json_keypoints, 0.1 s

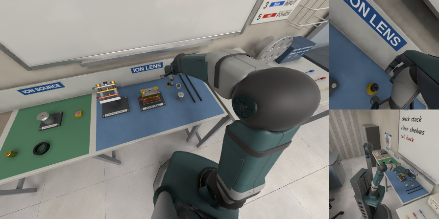R 500 380 49, 2 2 -100, 78 63 3, 39, tips 15 9 116, 15 84 116, 7 44 74. Base. Head 23 58. Camera 3 200 547, 49 20 -85, 38 -92 0
{"arm": {"points": [497.3, 377.1, 169.1, 477.0, 361.0, 48.3, 523.0, 398.4, 50.1], "thumb": [15.1, 9.4, 115.6], "index": [15.1, 83.6, 115.7], "middle": [6.6, 43.8, 73.8]}, "base": [0.0, 0.0, 0.000], "head": [0.395, 1.013]}

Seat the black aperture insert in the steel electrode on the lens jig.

{"arm": {"points": [498.7, 376.7, 158.0, 481.0, 362.9, 37.3, 521.6, 395.9, 38.9], "thumb": [16.1, 14.4, 108.5], "index": [16.1, 78.6, 108.7], "middle": [6.6, 43.9, 73.8]}, "base": [-0.1, 0.0, 0.000]}
